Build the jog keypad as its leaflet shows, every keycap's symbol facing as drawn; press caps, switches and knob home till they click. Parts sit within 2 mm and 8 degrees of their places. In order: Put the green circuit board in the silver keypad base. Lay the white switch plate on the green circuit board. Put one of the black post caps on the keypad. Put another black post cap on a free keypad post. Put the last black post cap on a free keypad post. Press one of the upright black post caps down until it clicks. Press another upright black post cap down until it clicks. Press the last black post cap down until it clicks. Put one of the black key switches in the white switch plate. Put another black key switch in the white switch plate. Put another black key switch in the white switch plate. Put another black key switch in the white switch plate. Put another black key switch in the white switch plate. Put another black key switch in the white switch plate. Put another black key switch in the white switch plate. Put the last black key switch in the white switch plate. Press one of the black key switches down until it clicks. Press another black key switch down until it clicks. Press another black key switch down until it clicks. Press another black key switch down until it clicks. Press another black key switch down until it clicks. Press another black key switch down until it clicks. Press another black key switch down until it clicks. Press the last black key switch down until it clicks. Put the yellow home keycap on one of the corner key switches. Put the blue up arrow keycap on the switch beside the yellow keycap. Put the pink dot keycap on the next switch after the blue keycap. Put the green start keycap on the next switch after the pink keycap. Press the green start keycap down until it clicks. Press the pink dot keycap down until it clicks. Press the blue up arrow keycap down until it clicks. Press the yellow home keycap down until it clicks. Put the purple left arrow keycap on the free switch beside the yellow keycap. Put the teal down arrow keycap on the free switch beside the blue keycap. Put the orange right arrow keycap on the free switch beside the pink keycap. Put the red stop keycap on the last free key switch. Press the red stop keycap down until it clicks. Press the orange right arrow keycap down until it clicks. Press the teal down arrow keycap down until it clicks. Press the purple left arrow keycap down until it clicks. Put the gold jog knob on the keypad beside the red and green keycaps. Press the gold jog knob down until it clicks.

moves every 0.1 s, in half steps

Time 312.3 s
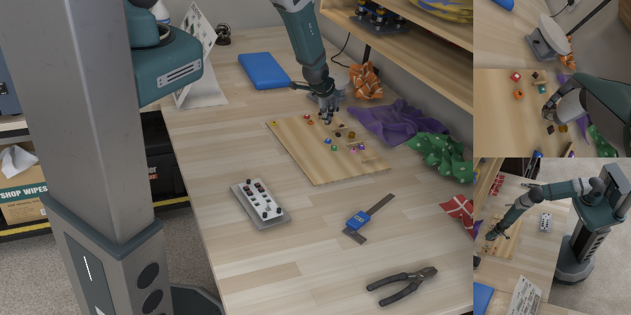C537 R583681546511599491564500577001t515534624i517556626m507544566e524554495

R446476416500506500500
R442488407500506500500
R439498404500508500500t502511497m500501498
R437502402499508502500
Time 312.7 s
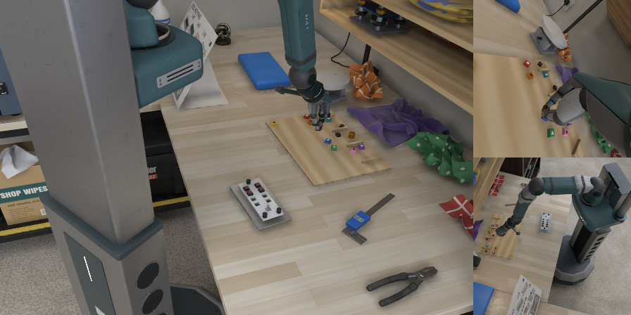C537 R571677528511599491568499574001t515534624i517556626m507544564e526541492

R437502402499508502500
R439502404498510500500
R441502403500510500500
R441502403500512500500
